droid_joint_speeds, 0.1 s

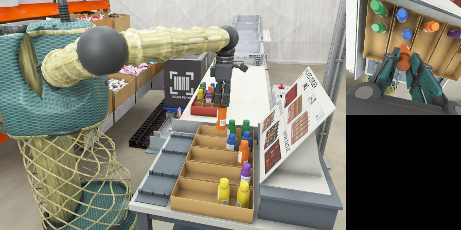R joints 120 55 65 107 -74 -86 63, 707 -300 252, 0 0 -100, -27 -96 0, 24. Torso joints 569. Base. Camera 522 -1269 631, -1 91 -41, 100 0 -2

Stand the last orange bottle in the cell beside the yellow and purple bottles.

[-0.10, -0.32, 0.17, 0.05, 0.07, 0.05, 0.37, 1.00, -0.006, 0.000, 0.000, 0.00]
